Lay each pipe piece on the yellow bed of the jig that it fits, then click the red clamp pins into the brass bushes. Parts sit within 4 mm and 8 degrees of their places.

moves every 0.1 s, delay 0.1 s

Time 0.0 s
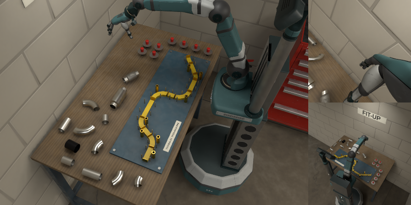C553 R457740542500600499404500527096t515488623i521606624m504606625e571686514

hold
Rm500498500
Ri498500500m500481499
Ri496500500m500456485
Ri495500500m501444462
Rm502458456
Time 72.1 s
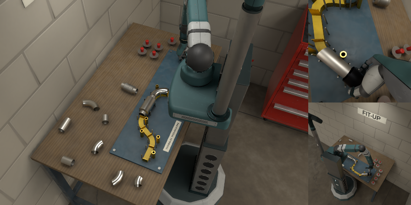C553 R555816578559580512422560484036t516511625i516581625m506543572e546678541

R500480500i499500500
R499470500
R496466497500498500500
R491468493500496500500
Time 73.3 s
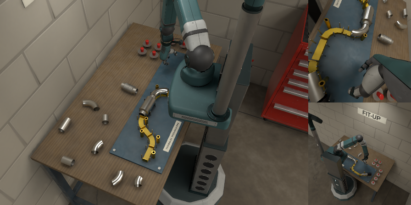C553 R521799553544580541442560446036t516512625i515581625m506543574e521655526

R447501458500472500500
R448500459500471500500
R448500460500471500500
R448500460500470500500
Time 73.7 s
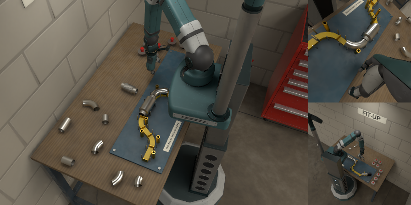C553 R499799536524580555468560427036t516512625i515581625m506543574e503653515

R447500460500470500500
R448500460500471500500
R448501461500472500500
R447501461500472500500
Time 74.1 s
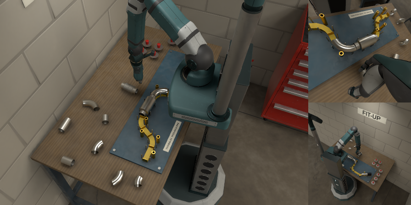C553 R479799522502580560497560420036t516512625i515581625m506543574e492653504

R447500461500473500500
R447500461500474500500
R447500461500475500500
R447500462500476500500
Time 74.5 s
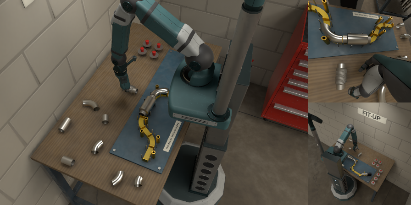C553 R454799503477580556531560426036t516512625i515581625m506543574e479656484

R447500463500477501500
R447500462500478501500
R448500462500479500500
R447500462500480500500
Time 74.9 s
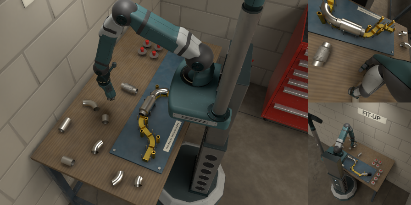C553 R431799487461580546552560439036t516512625i515581625m506543574e472661471

R447500462500481500500
R447500462500482501500
R447500463500483501500
R448500463500483501500
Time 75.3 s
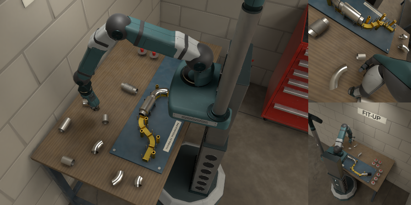C553 R411799473452580535565560453036t516512625i515581625m506543574e468667464

R450500465500485501500
R454500468500486501500
R461502472500489500500
R468505477500491501500
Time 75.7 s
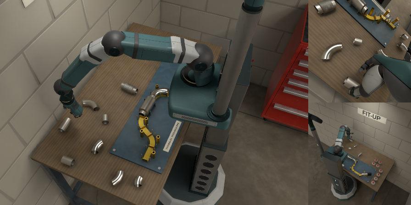C553 R389799457445580524574560469036t516512625i515581625m506543574e463683454

R477511484500494501500
R484515490500496501500
R491517495
R496516498500499501500
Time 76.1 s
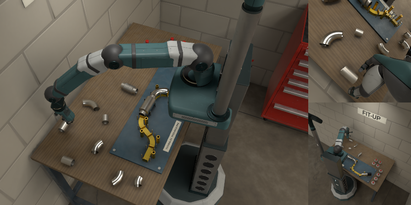C553 R382805452444580520576560473036t516512625i515581625m506543574e462696451

R499512499
R500507500
hold
hold
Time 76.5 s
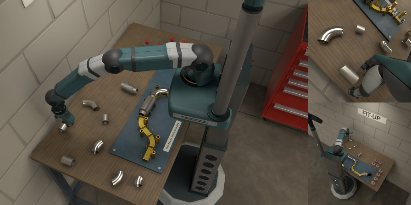C553 R382808452443580520575560474036t516512625i515581625m506543574e462699451

hold
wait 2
R502502499500499500500t500503500i501497500
R503506499t500511499i501489499m500500498
R501512500t500504500i501496500m499500500
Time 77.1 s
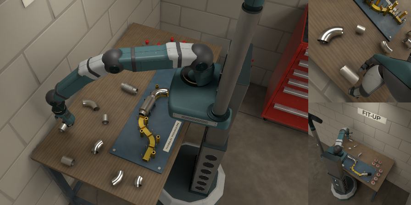C553 R382809451443580519575560474031t516515624i515578625m506544574e461699451

R498517501t500513498i501487498m500500498
R497521501t499498500i499503500m500500501
R497521501
R498518501i499507501
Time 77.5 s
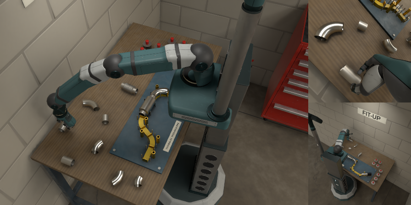C553 R381816452443580519576560474022t515521624i515572625m506543573e462706451

R497514501
R497509501
R499505501
hold
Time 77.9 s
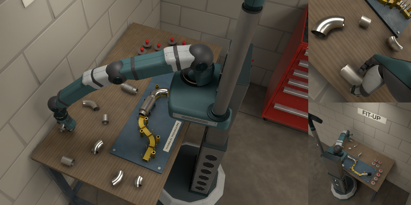C553 R380821452443580519576560474028t515517624i515577625m506543574e463716452

R500502500
hold
Ri500502500
Rt500506500i500496500
R500502501
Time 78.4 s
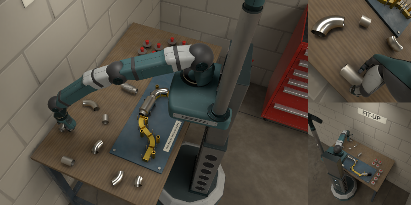C553 R380821452443580519576560474028t515517624i515576625m506543574e463717452

R500503501
R500503500t500504500i500496500
R500503500t500503500i500496500
Ri500498500
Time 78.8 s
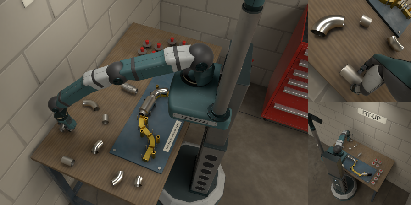C553 R380822452443580519576560474021t515522624i515571625m506543574e463718452

Rt501514497i501490498m500500498
Rt503524493i503481494m500500497
Rt503527492i503478493m500500497
Rt503527492i503477493m500500497
